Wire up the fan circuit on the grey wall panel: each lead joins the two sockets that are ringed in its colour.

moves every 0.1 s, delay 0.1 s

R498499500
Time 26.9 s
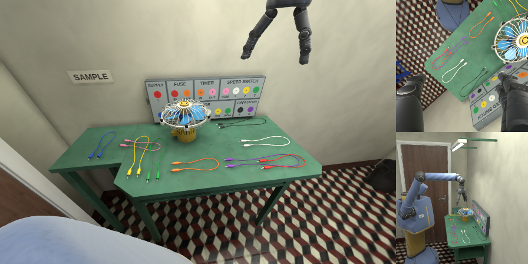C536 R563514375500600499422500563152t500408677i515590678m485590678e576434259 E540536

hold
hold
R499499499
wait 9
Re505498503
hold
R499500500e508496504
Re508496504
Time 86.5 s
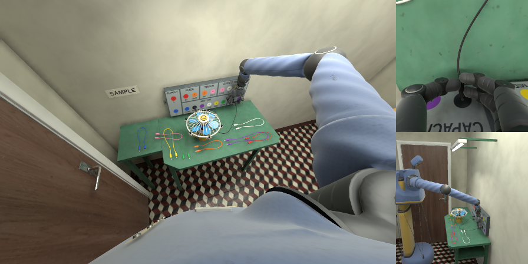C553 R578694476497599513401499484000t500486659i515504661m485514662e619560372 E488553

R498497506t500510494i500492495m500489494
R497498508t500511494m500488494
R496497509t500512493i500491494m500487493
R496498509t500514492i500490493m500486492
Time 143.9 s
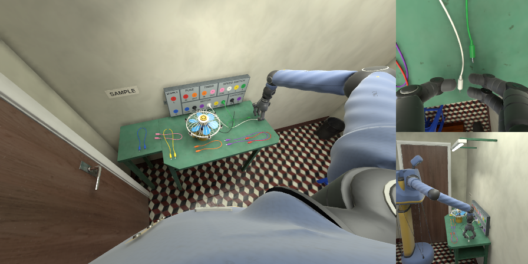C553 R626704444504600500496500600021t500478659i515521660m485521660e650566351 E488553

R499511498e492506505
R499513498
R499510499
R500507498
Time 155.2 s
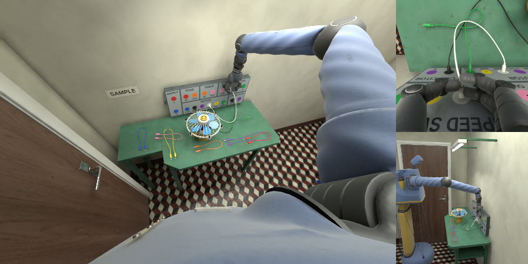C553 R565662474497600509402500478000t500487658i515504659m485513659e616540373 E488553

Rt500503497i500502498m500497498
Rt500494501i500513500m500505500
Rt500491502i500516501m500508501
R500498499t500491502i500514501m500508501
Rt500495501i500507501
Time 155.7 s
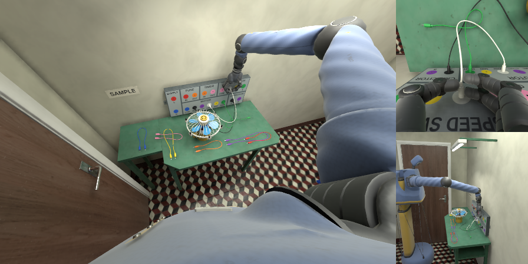C553 R565662474497600509402500478012t500482658i515515659m485517660e616540373 E488553

Rt500499500i500502500m500501500
hold
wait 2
R500494497
R500486494
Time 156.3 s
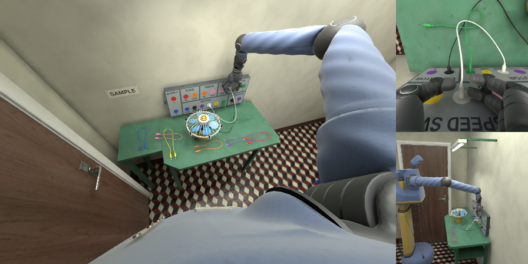C553 R565662474498600509402500478021t500477659i515521660m485521660e616539373 E488553

R501485487500497500500
R502491478500493500500e513493493
R503500468499489500500
R504507460499484499500
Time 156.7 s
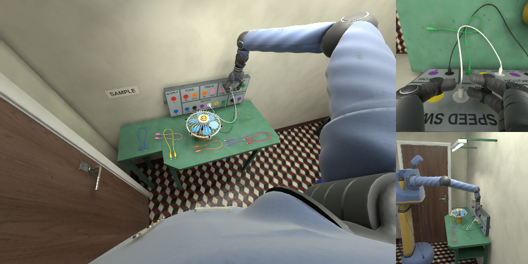C553 R567658467497600509404500471021t500477659i515521660m485521660e624535369 E488553

R503515452499479499500
R500522445498475499500e525504485
R497527441498473499500e522504486
R496529440498471499500
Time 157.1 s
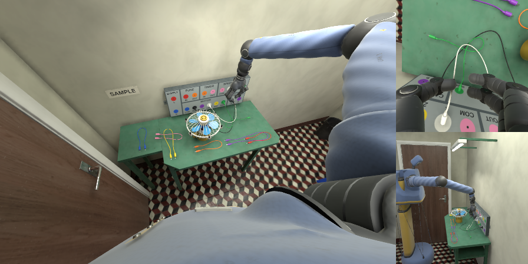C553 R568664450497600507416501447021t500477659i515521660m485521660e633536364 E488553

R495530442498471499500
R494532442498470500500
R495532442499471500500e519524487
R495532442499471500500
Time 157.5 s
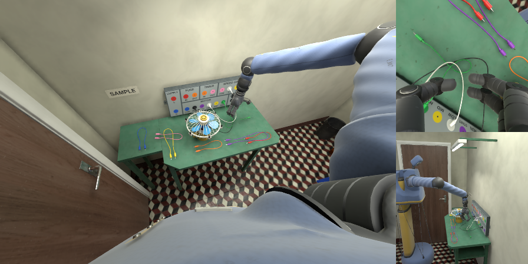C553 R566677425496600503446501416021t500477659i515521660m485521660e642539358 E488553

R495531443499471500500
R494530443499471500500
R494530445499472500500
R495527451499475500500
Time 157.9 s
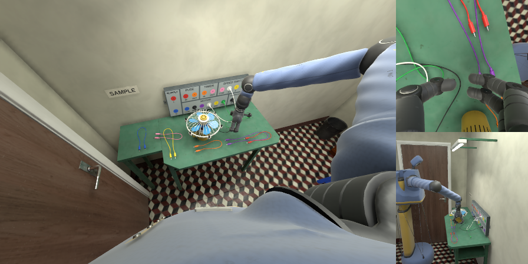C553 R565691401496600501486500401021t500477659i515521660m485521660e648546354 E488553

R497522460500480500500e512525489
R497514471500485500500e514528487
R499510479499490500500e510522490
R498505488500494500500e504509496
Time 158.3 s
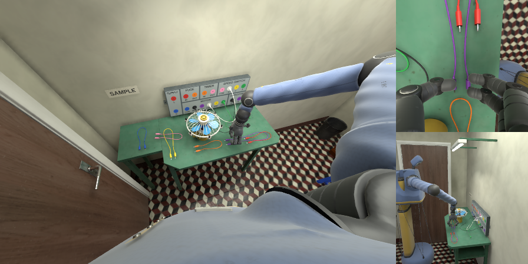C553 R563702383496600499520500402021t500478659i515521660m485521660e652558350 E488553

R498503493500497500500e502505498
Re501502499
hold
hold
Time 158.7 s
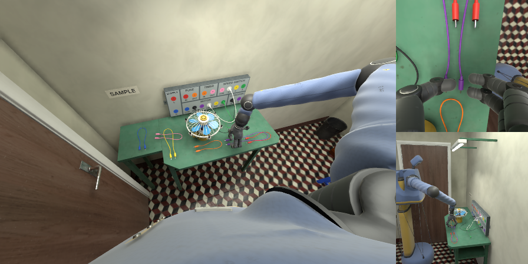C553 R563704380496600499523500403021t500478659i515521660m485521660e652559350 E488553

R500504497505499501500
R500511494510499502500
R500514493508500502500
R500512495
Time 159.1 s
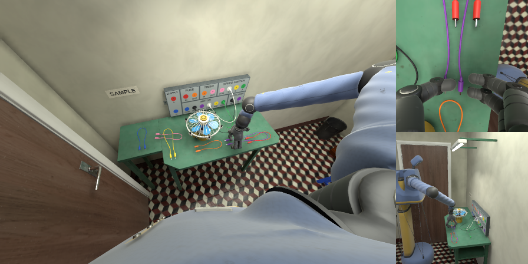C553 R564706380494600505524506403021t500478659i515521660m485521660e655560347 E488553

R500509494498500500500
R501505490494500499500
R501501490493500498500
R500500492495500499500
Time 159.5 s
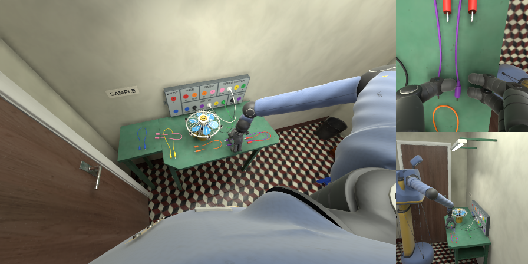C553 R564711377494600502524504403021t500478659i515521660m485521660e654563348 E488553

R500499495497500499500
hold
hold
hold
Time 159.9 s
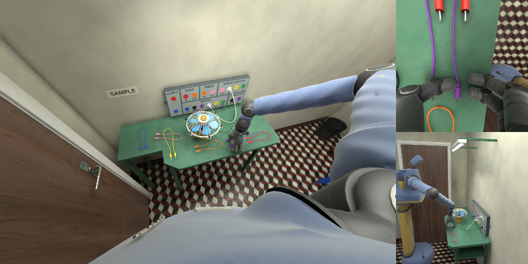C553 R564711375496600499524500403021t500478659i515521660m485521660e653563349 E488553

hold
R499500500
hold
Rt500499500
Ri500500501
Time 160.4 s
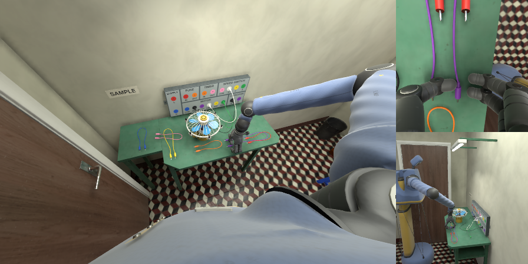C553 R564711375496600499524500403021t500478659i515521659m485521660e653563349 E488553

hold
hold
Rt500504500i500496501m500496500
Rt500505500m500495500
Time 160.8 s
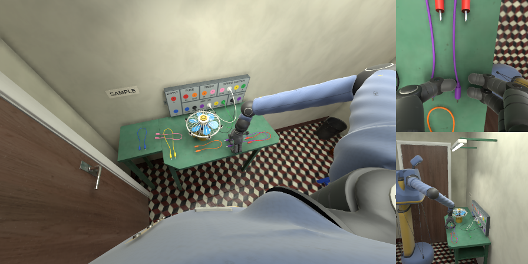C553 R564711375496600499524500403021t500477658i515521659m485521660e653563349 E488553

Ri500496501m500495500
Rt500504500i500496500m500495500
Ri500496500m500495500
Rt500503500i500496501m500495500
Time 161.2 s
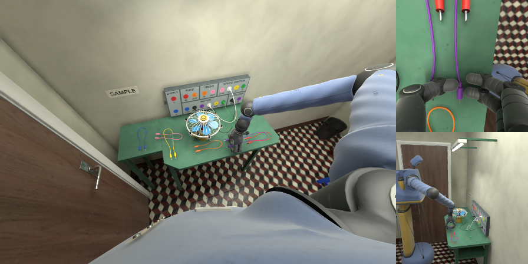C553 R564711375496600499524500403011t500482658i515516660m485515660e653563349 E488553

Rt500503500i500496501m500495500
Rt500499500i500496501m500500499
Rt500498500i500495500m500501499
Ri500495500
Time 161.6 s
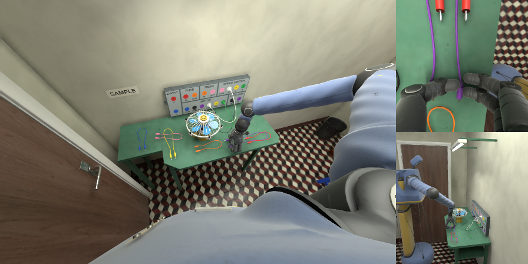C553 R564711375496600499524500403005t500484659i515512660m485512661e653563349 E488553

Rt500503499i500499500m500497499
Rt500508496i500497498m500493497
Rt500513493i500494495m500489495
Rt500512493i500493495m500489494
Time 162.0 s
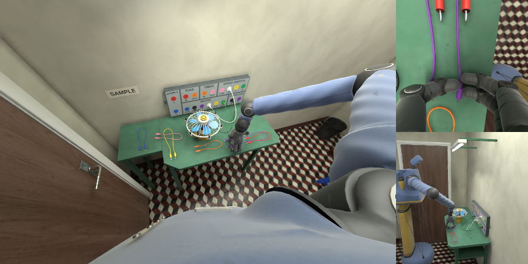C553 R564711375496600499524500403001t500486658i515507659m485511659e653563349 E488553

Rt500508496i500496498m500491497
Rt500504498i500499500m500494498
hold
R499499499t500505498i500499500
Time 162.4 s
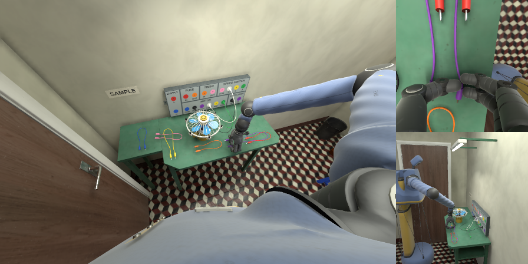C553 R564711375496600499524500403000t500487657i515506658m485511660e653563349 E488553

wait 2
Rt500506497i500497499m500492497
Rt500508496i500496498m500491496
Rt500509495i500495497m500490495
Rt500510494i500495497m500489495
Rt500511493i500494496m500488494
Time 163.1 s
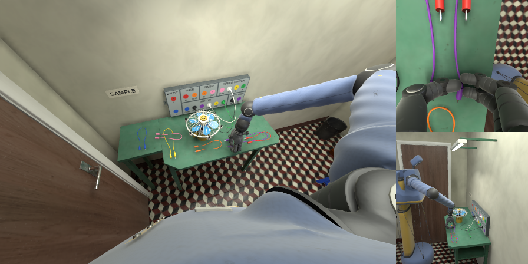C553 R564711375496600499524500403000t500488658i515505658m485511660e653563349 E488553

Rt500512493i500493496m500487494
hold
Rt500510494i500495497m500488495
Rt500512493i500493496m500487494
R499498499
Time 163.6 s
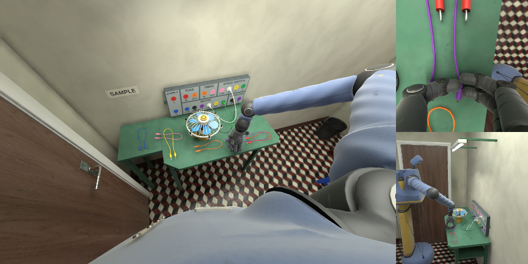C553 R564711375496600499524500403000t500488658i515505658m485511660e653563349 E488553

R499488499e502493499
R500475500t500511494i500494497m500488494e508486495
R504460502500501501500t500507496i500497498m500490496e514480488
R511450506500503501500t500506497i500498499m500492497
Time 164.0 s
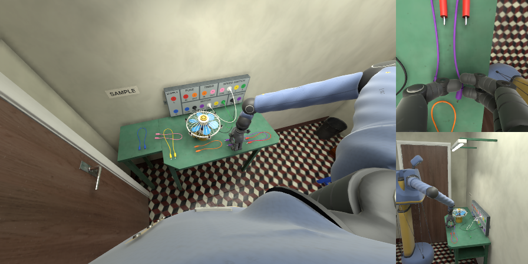C553 R565705375495600499524500403000t500488658i515505659m485511661e654560348 E488553

R522441513499507502500t500508496i500497498m500490496
R530436519499509504500t500509495i500496498m500489495
R536433523499510505500t500510494i500494497m500488494
R537432523499511504500t500512493i500493496m500487493e529480460
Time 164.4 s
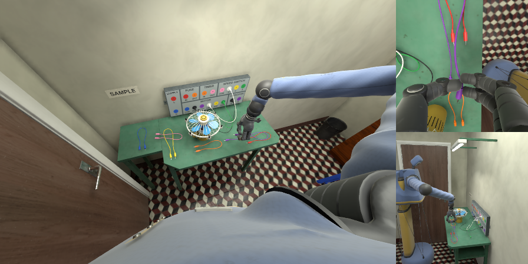C553 R575680382490600499514501401000t500488659i515505659m485511661e666550336 E488553

R536432524499511504500t500513492i500492495m500486492e524482464
R535432524499511504500e519487468
R536432523499511504500e516490471
R536432523500511504500e514492474
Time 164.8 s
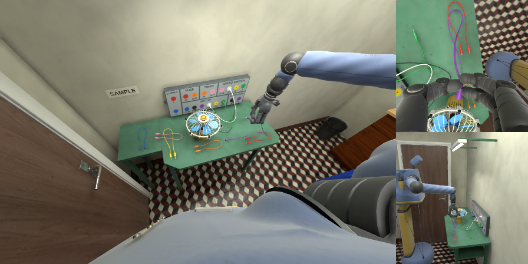C553 R592647394483599501496500400000t500488659i515505659m485511661e679541316 E488553

R535431522500511504500e512494478
R533434520500510505500e508494483
R524448515500507504500e505494489
R514463510501505503500
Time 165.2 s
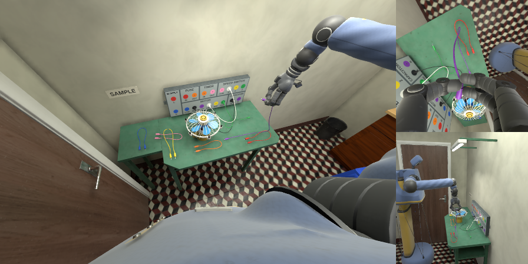C553 R605622403476597504482500402000t500488659i515505659m485511661e683539308 E488553

R509471507501504502500
R509472505501503503500
R509473505500503503500t500511493i500493496m500487493e503495494
R508472504500504503500t500508495i500496497m500490495e501491496
